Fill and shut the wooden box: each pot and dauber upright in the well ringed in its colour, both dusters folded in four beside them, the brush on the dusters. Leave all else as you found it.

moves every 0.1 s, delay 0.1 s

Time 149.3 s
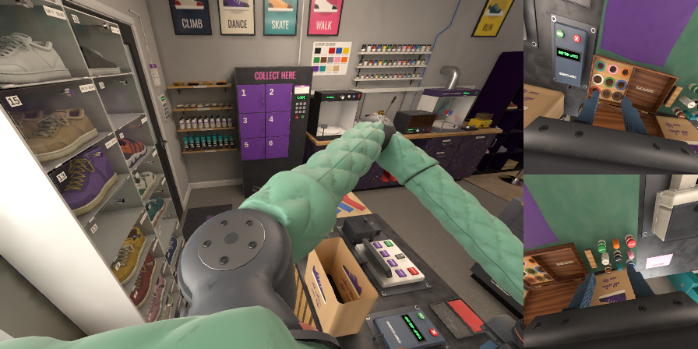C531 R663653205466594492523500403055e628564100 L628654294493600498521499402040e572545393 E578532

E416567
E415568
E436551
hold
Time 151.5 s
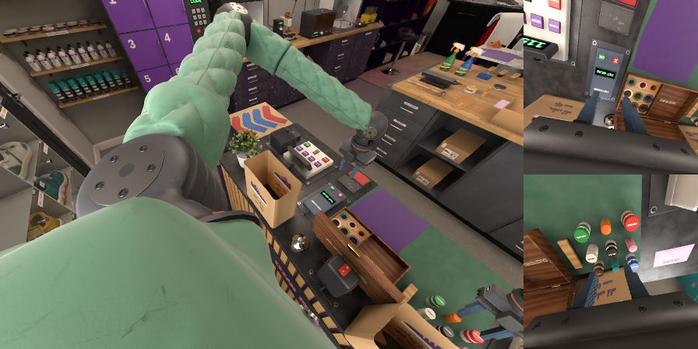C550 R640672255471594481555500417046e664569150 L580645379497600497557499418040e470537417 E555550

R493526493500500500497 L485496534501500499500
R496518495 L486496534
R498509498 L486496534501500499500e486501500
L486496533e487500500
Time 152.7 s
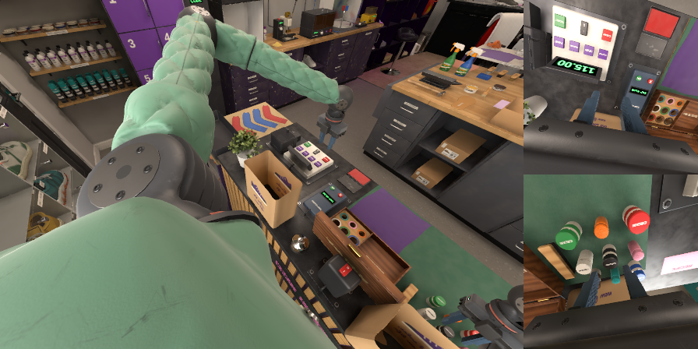C550 R638682253471594481555500417043e664573150 L567642412500600500558500418040e449539416 E555550

hold
hold
R500499497 L499498498
hold
hold
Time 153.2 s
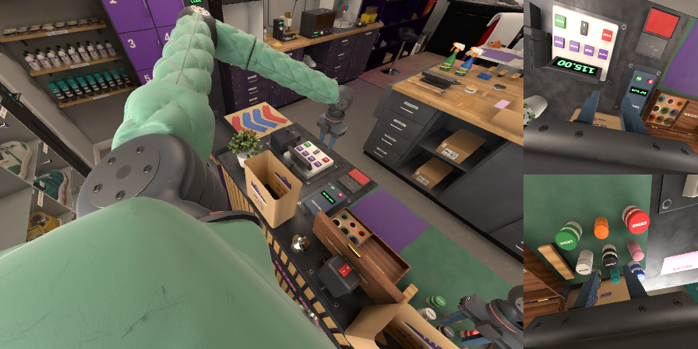C550 R638682252472594481555500417043e664573150 L567642412500600500558500418040e449538416 E555550

L500498498
hold
L499498498
R500501498
R500505498
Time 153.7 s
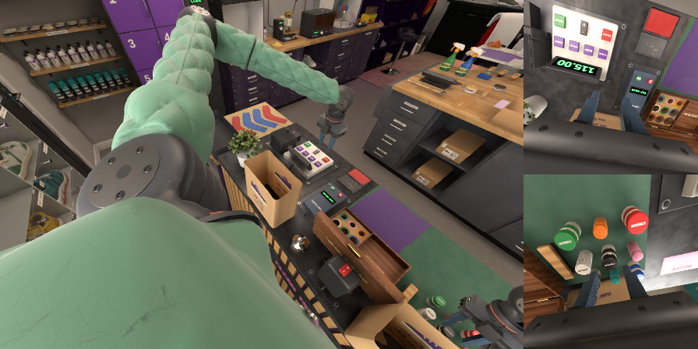C550 R638683252471594481555500417043e664574150 L567642412500600500558500418040e449539416 E555550

R499511498
R500515499
R500514499
R500511498
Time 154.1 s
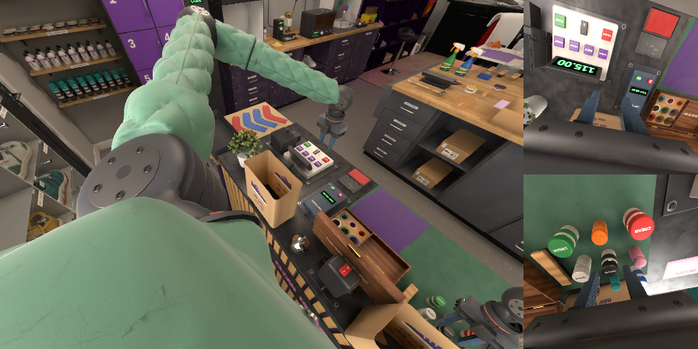C550 R638689252471594481555500417043e664577151 L567642412500600500558500418040e449538416 E555550

R500506498
hold
hold
hold
R500499499500501500497
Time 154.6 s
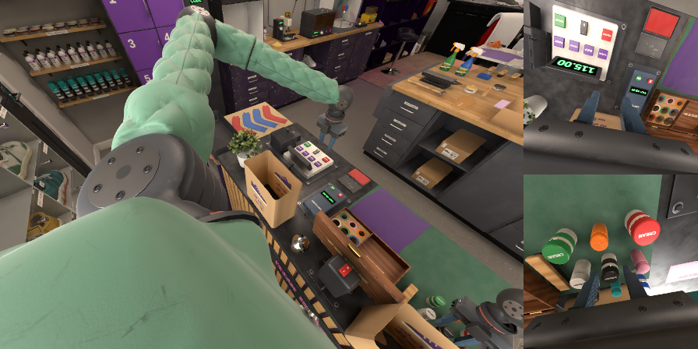C550 R638690252471594481555500417043e663578152 L567642412500600500558500418040e449538416 E555550

hold
hold
R500499498501500500497
hold
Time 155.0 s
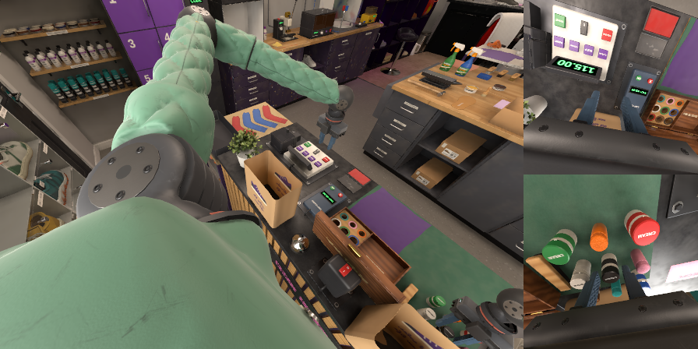C550 R639690252471594482555500416037e663578151 L567642412500600500558500418040e449538416 E555550

R499499498500500500497
R499499499
R500499499500500500497
hold
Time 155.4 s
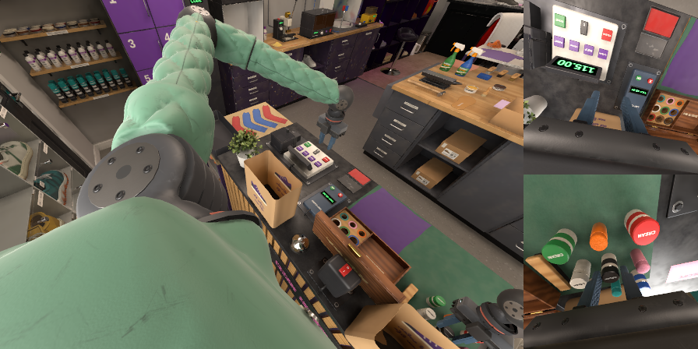C550 R639690252471594482555500416031e663578151 L567642412500600500558500418040e449538416 E555550

R500499499500500500497
hold
R499499498500500499497
hold
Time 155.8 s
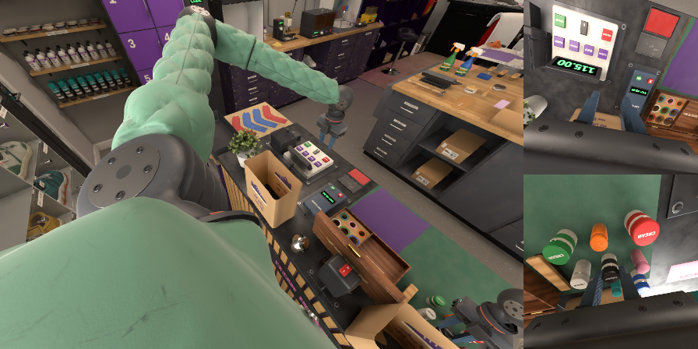C550 R639690252472594481555500416029e663578151 L567642412500600500558500418040e449539416 E555550

R500499499500500500497
R500499499500500500497
R500499499500500500497
hold
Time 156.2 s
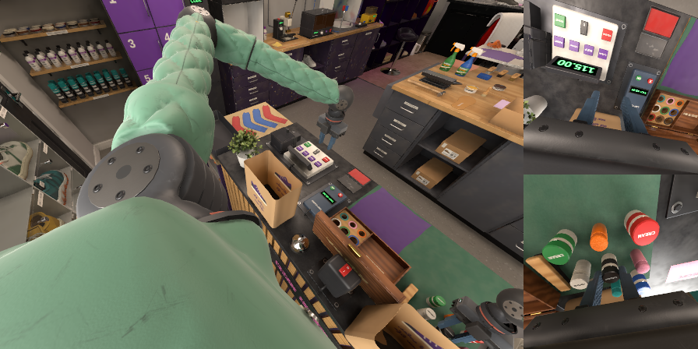C550 R639690252472594481555500416029e663578152 L567642412500600500558500418040e449538416 E555550

hold
hold
R499486498
R499473498501499500500e502488499
R500464499e503482498
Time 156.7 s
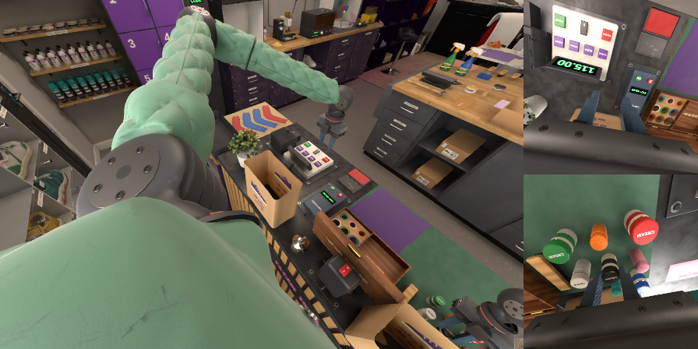C550 R638687252472594481555500416029e663574150 L567642412500600500558500418040e449538416 E555550

R497463501
R488464511500500501500
R480469522 L500498499
R475480528
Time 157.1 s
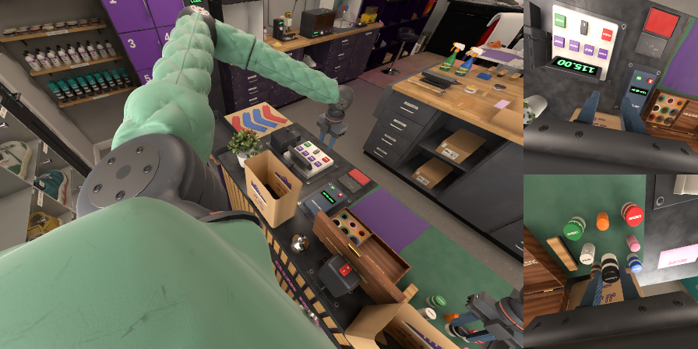C550 R635671256472594482555501417029e665569152 L567642412500600500558500418040e449538417 E555550

R474489530
R473494531e506506541
R472495532e505506544
R472495533e504507544
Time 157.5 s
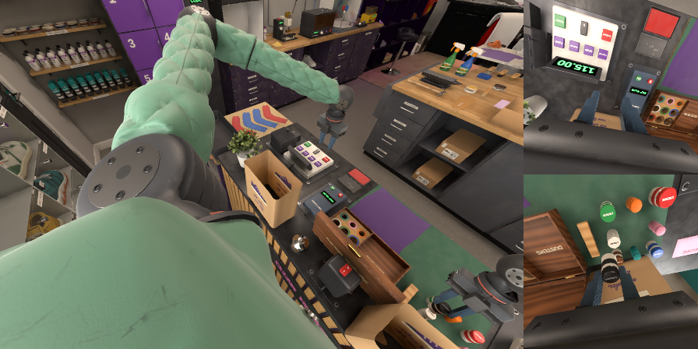C550 R624667270471594481555500417029e667571167 L567642412500600500558500418040e449538416 E555550

R472497533e502509546
R471497534e501509546
R471498532e499509544
R471499530e497510544
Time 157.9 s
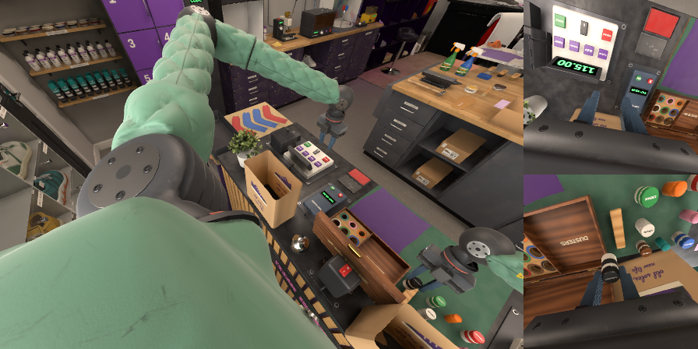C550 R612666285471594481555500417029e668573184 L567642411500600500558500418040e449538416 E555550

R469500531e496510544
R468500529
R467500529
R469502528
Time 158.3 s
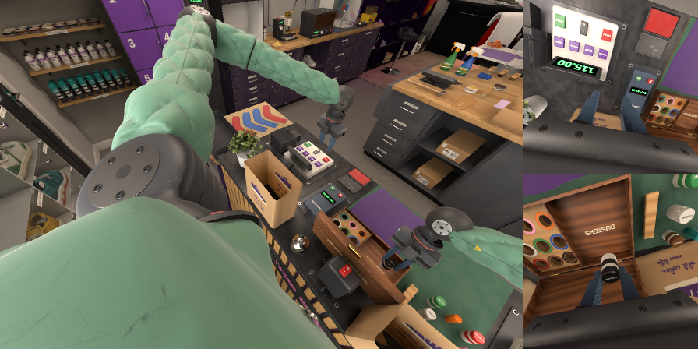C550 R598667298471594481555500417029e666577202 L567642411500600500558500418040e449538416 E555550

R468503529
R469506529
R472511528
R480521520e486516533
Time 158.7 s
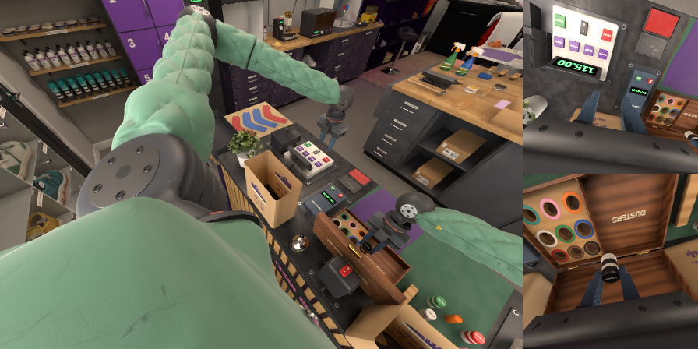C550 R585670312471594481555500417029e661583219 L567642411500600500558500418040e450538415 E555550

R487529511
R494528504
R499522499
R500511498
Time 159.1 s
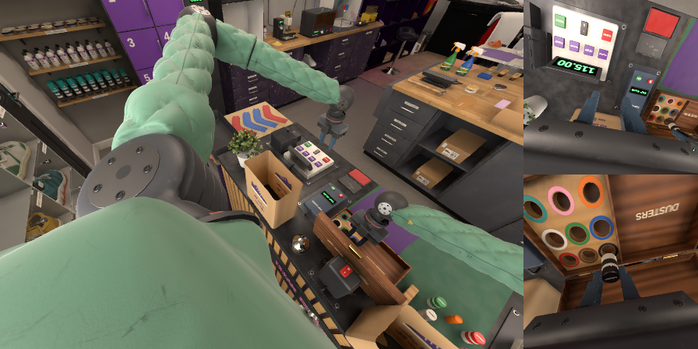C550 R580681316471594481555500417029e658589224 L567642410500600500558500418040e450538415 E555550

hold
hold
hold
hold
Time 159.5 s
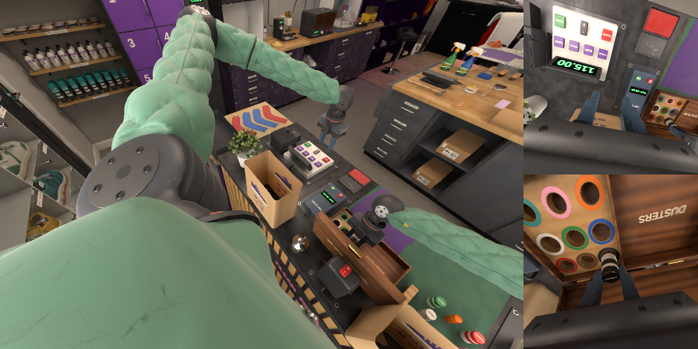C550 R580683317471594482555501417029e657590224 L567642411500600500558500418040e449538415 E555550

hold
hold
hold
hold
R500500498
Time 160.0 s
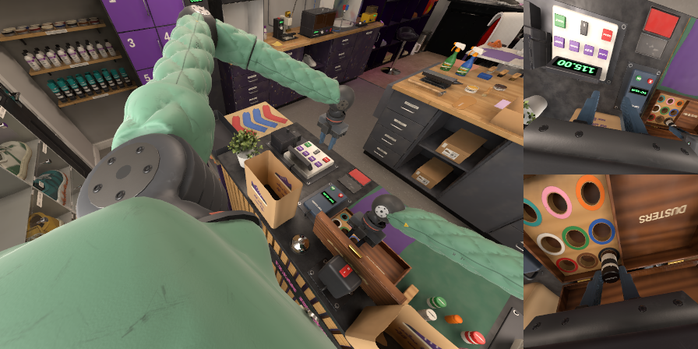C550 R580683316471594482555501417029e657590224 L567642411500600500558500418040e450538415 E555550

R501502498
R501503498
R500504498
R500504499
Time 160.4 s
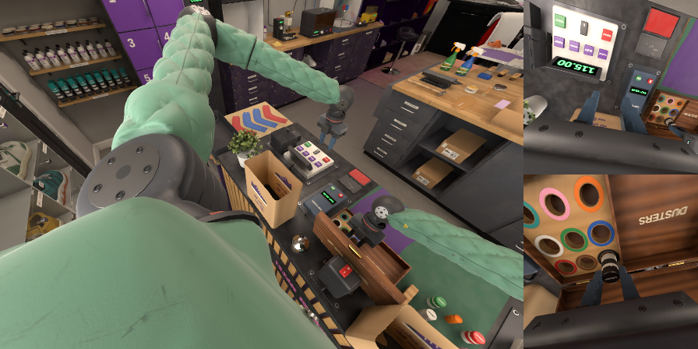C550 R580685316471594482555501417029e657591224 L567642411500600500558500418040e450538415 E555550

R500503499
R499503498
R499504498
R500504499
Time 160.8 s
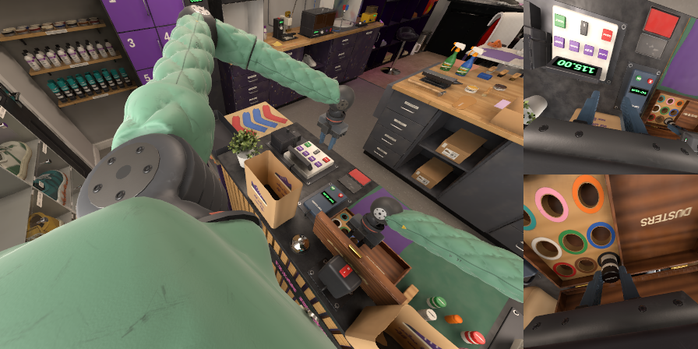C550 R580687316471594482555501417029e657592224 L567642411500600500558500418040e450538415 E555550

R500503499
R500502498
hold
hold
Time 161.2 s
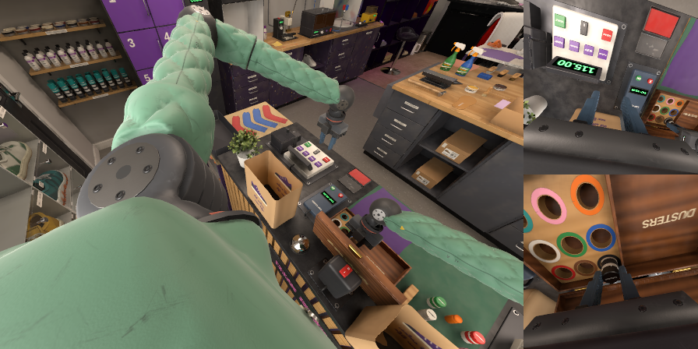C550 R580689316471594482555501417029e656593224 L567642411500600500558500418040e450538415 E555550

hold
R499499499500500500507
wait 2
R500498498
hold
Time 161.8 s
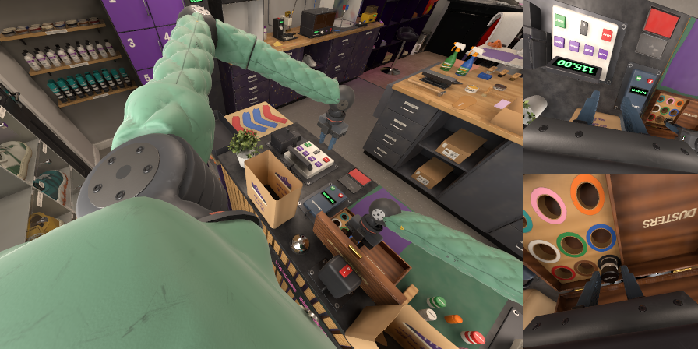C550 R580689316471594481555501417036e656593224 L567642411500600500558500418040e450538415 E555550

hold
hold
R500488498
R502476496500500499507
R511473485
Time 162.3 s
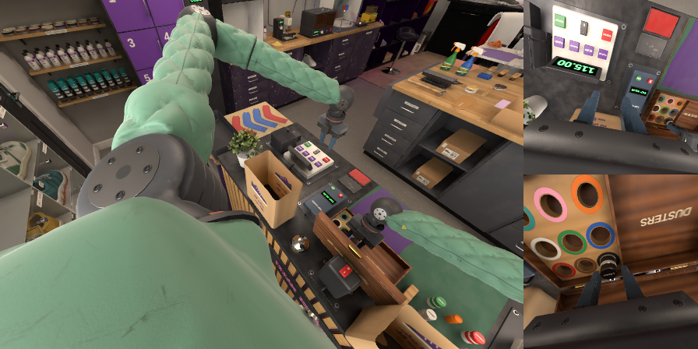C550 R581684316472594481555500417042e658590223 L567642411500600500558500418040e450538415 E555550

R520476472
R525485464
R525494461e511490465
R524499461
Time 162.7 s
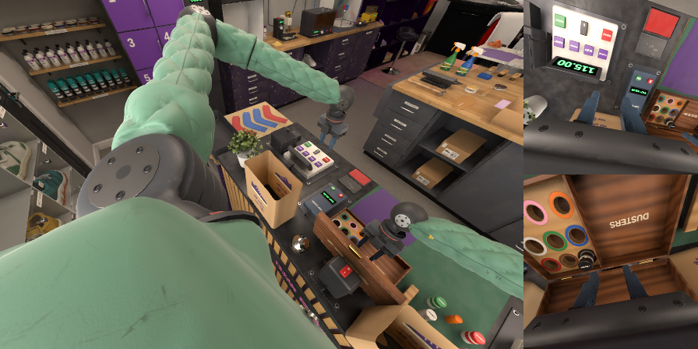C550 R591677302472594482555500417043e664584207 L567642411500600500558500418040e450538416 E555550

R524499461
R525500459
R524499459
R524499458e503492460
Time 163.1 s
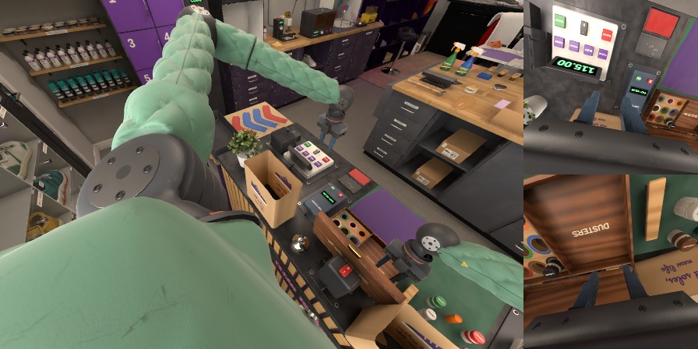C550 R601677285472594482555500417043e667580188 L567642411500600500558500418040e449538416 E555550

R524500457e502490460
R523500459
R523501459
R520504461
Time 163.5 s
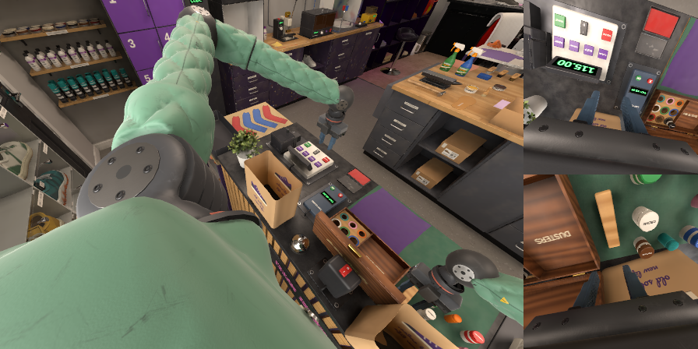C550 R612678268472594482555500417043e667577168 L567642411500600500558500418040e449538416 E555550

R518509463
R514512471
R509511480e498501490
R504507490
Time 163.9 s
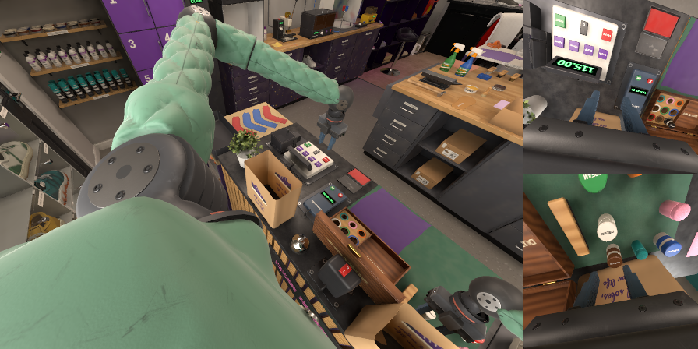C550 R618683256472594482555500417043e665576157 L567642412500600500558500418040e449539417 E555550

R501502496
hold
hold
hold
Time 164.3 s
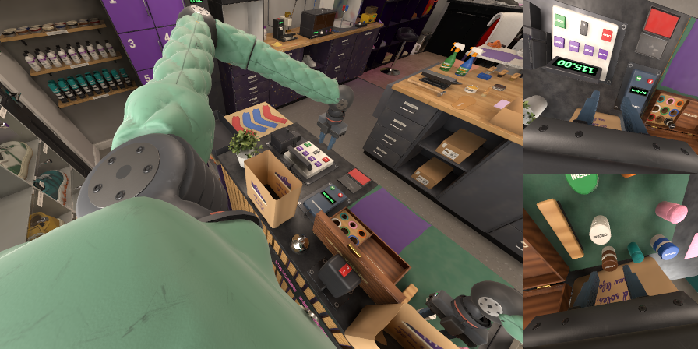C550 R618683255472594481555500417043e665576156 L567642412500600500558500418040e449538416 E555550

R500502498
R500507498
R499511499
R499513499
R499511499500500500500
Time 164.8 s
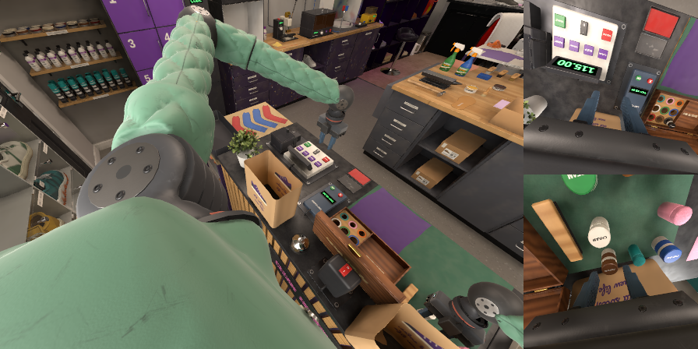C550 R618687255472594481555500417043e665578157 L567642412500600500558500418040e449538416 E555550

R500507499
hold
R499500498
hold
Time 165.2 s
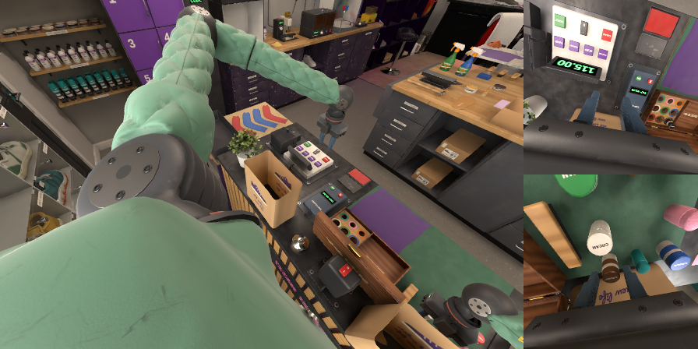C550 R618690255472594481555500417043e664579157 L567642411500600500558500418040e449538416 E555550

hold
R500499499500500500497
hold
hold
